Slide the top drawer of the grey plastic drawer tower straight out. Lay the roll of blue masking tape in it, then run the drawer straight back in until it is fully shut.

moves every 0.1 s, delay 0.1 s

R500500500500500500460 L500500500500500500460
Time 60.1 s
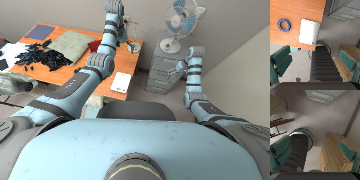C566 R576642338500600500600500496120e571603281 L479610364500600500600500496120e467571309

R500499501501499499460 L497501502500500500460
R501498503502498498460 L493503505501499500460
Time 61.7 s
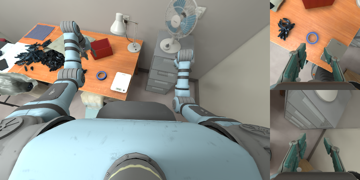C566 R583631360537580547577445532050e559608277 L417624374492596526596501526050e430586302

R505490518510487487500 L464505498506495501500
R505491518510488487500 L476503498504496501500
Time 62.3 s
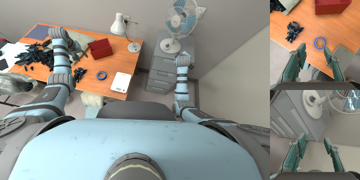C566 R586625371540557572550421535050e559611273 L403626373489594532595500533050e420587297

R504490517510487487500
R504490518510487487500
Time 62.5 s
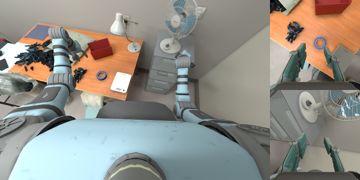C566 R587623375539548578539414533050e561611272 L403626373489594532595500533050e420587297

R504490518511487487500
R505490517510488488500
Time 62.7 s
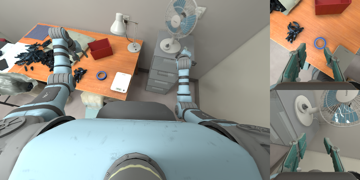C566 R587621379536539585528409530050e563611271 L403626373489594532595500533050e420587297

R504491515510488489500
R503492514509489490500
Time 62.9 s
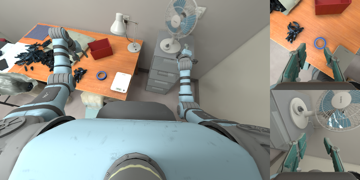C566 R588619382531530590518405526050e565611271 L403626373489594532595500533050e420588297

R503494510507492492500
R502496507504495494500
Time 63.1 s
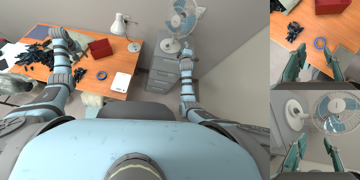C566 R589617385527523594509403521050e567610271 L403626373489594532595500533050e420588297

R501497504502497497500
R501499501501498499500
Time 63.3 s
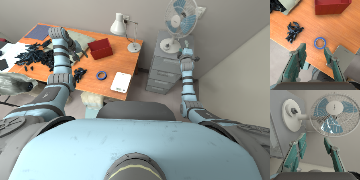C566 R589617386525520595505402519050e568610272 L403626373489594532595500533050e420588297

hold
hold
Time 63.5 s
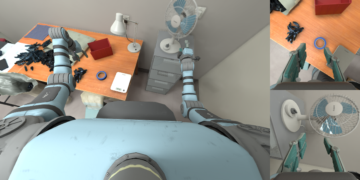C566 R589617386523519595504402519050e569610272 L403626373489594532595500533050e420587297

R500500500
R500501500 L500501500
R500504500e499505500 L500505500e500505499
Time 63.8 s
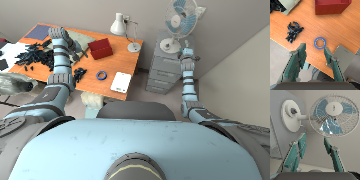C566 R589617386523519595504402519050e569610272 L403626373489594532595500533050e420587297

R500509500e500510500 L500509499e500511499
R500515500e500516500 L500515499e500517500
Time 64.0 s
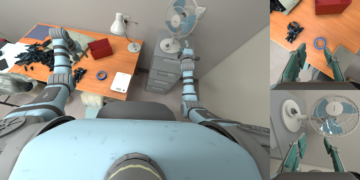C566 R589617386523519595504402518050e569609272 L403627373489594532595500533050e420587297

R500519500e500520500 L500518500e500520500
R500523500e499523500 L500523500e500523500
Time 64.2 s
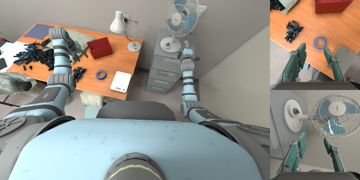C566 R589617386523519595504402519050e569609272 L403627373489594532595500533050e420587297

R500527500e499524500 L500527500e500524499
R500526500e499523500 L500527500e500524499
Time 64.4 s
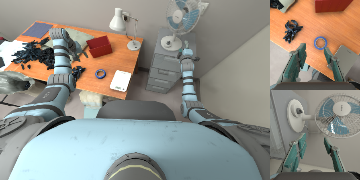C566 R589618386523519595504402519050e569608272 L403627373489594532595500533050e420587297

R500523500e499522500 L500523500e500523500
R500521500e500522500 L500521500e500522500
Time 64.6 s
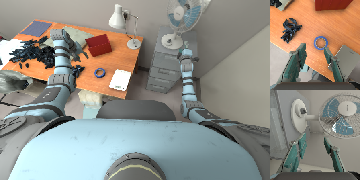C566 R589618386523519595504402519050e569609272 L403628373489594532595500533050e420587297

R500521500e500522500 L500521500e500522500
R500522499e500522500 L500522500e500522500
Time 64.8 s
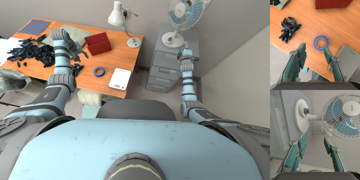C566 R589618386523519595504402519050e569609272 L403628373489594532595500533050e420587297

R500521499e500522500 L500521500e500522500
R500522500e500522500 L500521500e500522500
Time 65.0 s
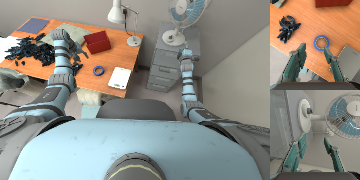C566 R589619386523519595504402519050e569609272 L403628373489594532595500533050e420587297

R500521500e500522501 L500521500e500523500
R500521500e500522500 L500522500e500523499
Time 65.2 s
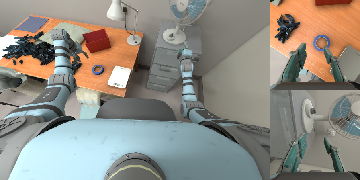C566 R589619386523519595504402519050e569609272 L403628373489594532595500533050e420587297

R500521500e500522500 L500521500e499522500
R500521500e500522500 L500521499e500522500
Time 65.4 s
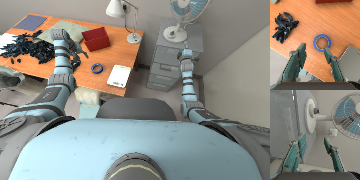C566 R589618386523519595504402519050e569609272 L403628373489594532595500533050e420587297

R500522500e500522500 L500521499e500522500
R500522499e500522500 L500522500e500522500
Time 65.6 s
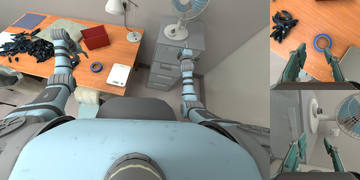C566 R589618386523519595504402519050e569609272 L403628373489594532595500533050e420587297

R500522500e500522500 L500522500e500522500
R500521500e500522500 L500522500e500522500
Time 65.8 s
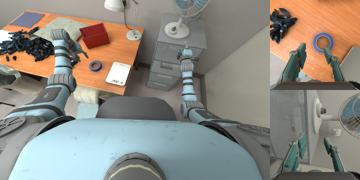C566 R589618386523519595504402519050e569609272 L403628373489594532595500533050e420587297

R500521500e500522500 L500522500e500522499
R500521499e500522500 L500521500e500522500
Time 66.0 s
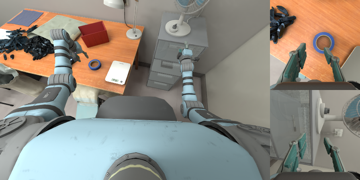C566 R589618386523519595504402519050e569608272 L403628373489594532595500533050e420587297

R500521500e500522500 L500521500e500522500
R500522500e500522500 L500521500e500523500
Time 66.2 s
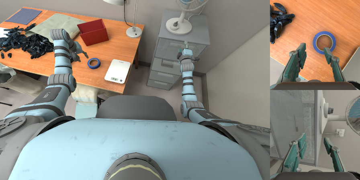C566 R589618386523519595504402519050e569609272 L403628373489594532595500533050e420587297

R500520500e500523500 L500520499e499523500
R500515500e500521500 L500515500e499520501
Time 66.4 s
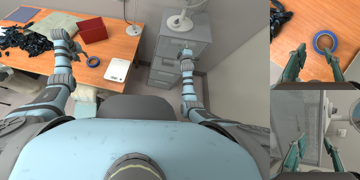C566 R589618386523519595504402519050e569608272 L403628373489594532595500533050e420587297

R500510500e500514500 L500510500e499514501
L500504500
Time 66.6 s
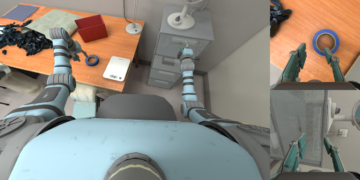C566 R589616386523519595504402519050e569609272 L403626373489594532595500533050e420587297

R500501499
hold
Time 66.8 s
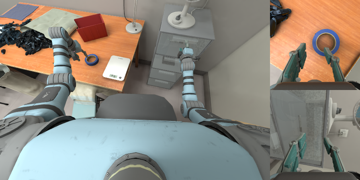C566 R589616386523519595504402519050e569610272 L403626373489594532595500533050e420588297

hold
hold
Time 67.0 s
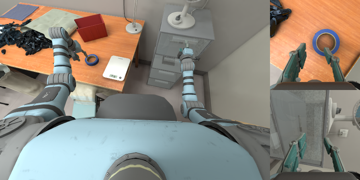C566 R589616386523519595504402519050e569610272 L403626373489594532595500533050e420588297

R501501503 L500505501
R502501507 L499510503
R504501513 L498517506
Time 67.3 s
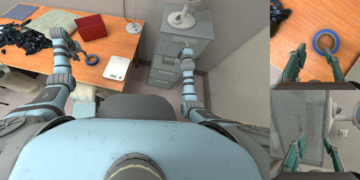C566 R589616387523519595504402518050e569609272 L403627373489594532595500533050e420588297

R505501517 L497522508
R505500519 L497525508
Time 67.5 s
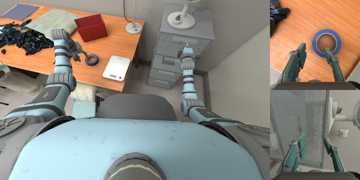C566 R590617389523519595504402518050e569608275 L402630374489594532595500533050e421587298

R505500519 L497524508
R504500516 L498520507
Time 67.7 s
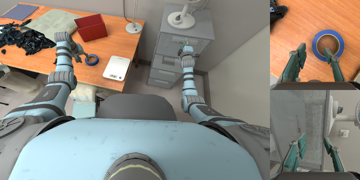C566 R591617393523519595504402518050e569605279 L402635376489594532595500533050e422586299

R503500513 L498516505
R502500509 L499511503
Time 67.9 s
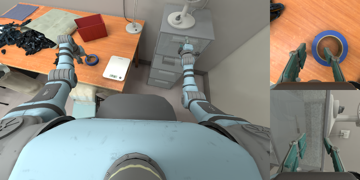C566 R592617397523519595504402518050e569603283 L401639377489594532595500533050e423584301

R501500505 L499507502
R501500502
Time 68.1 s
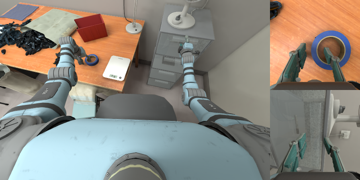C566 R593617399523519595504402518050e569601285 L401642378489594532595500533050e423583302

hold
L500500500
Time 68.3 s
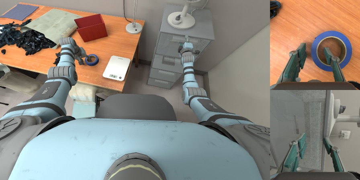C566 R593617400523519595504402518050e569600286 L401643378489594532595500533050e423582302

R500500499500500500460 L500500500500500500460
R500500500500500500460 L500500500500500500460
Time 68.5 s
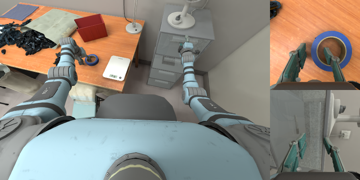C566 R593617400523519595504402519050e569600286 L401643378489594532595500533050e423582302

R500500500500500500460 L500500500500500500460
R500500500500500500466 L500500500500500500469
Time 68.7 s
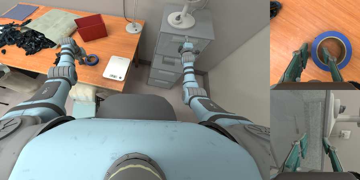C566 R593617400523519595504402519034e569600286 L401643378489594532595500533031e423582302

hold
hold
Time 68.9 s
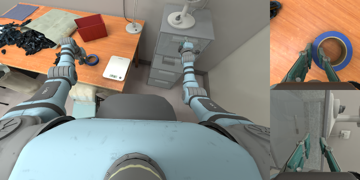C566 R593616400523519595504402518026e569600286 L401643378489594532595500533016e423582302

hold
hold
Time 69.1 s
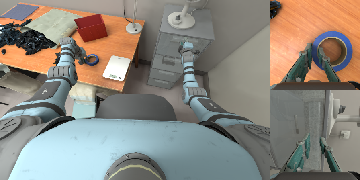C566 R593616400523519595504402518026e569600286 L401643378489594532595500533015e424582302

R499501498 L500497500
R499501496 L500493500
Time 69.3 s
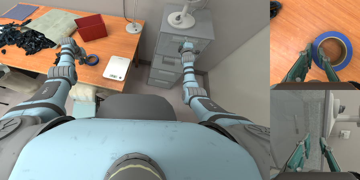C566 R593616400523518595504402518026e569600286 L401643378489594532595500533015e424582302

R497500491 L500485500
R496500486 L500477499
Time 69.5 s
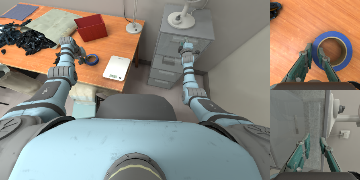C566 R593616399524518595504402518026e569601285 L401641378489594532595500533015e423582302

R495500479 L502469499501501499500
R493500473 L505467498502502497500
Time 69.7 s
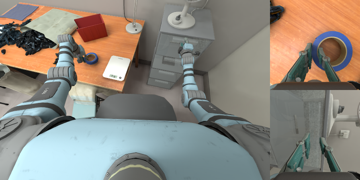C566 R592616396524518595504402518026e569603282 L401637378489594532595500533015e423583301

R492500466 L512471498503504494500
R490499461 L519475497505506491500
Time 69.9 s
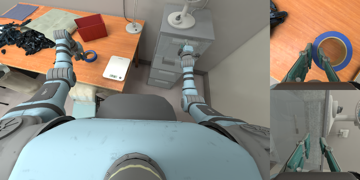C566 R591616391524518595504402518026e569607276 L402630378490594534595499532015e422583301

R489500456 L526482495506509488500
R488500453 L532487494508510486500
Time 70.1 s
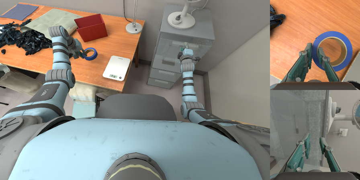C566 R589616383524519595504402518026e569611268 L405625378496593537596493528015e420585299

R488500452 L534491493509511485500
R488500451 L534491492509512484500
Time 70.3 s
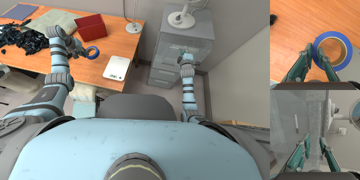C566 R586616373525519595504402518026e569615259 L411623377507591541596483521015e418587296

R488500451 L535490492509512484500
R489500452 L535490492509511484500
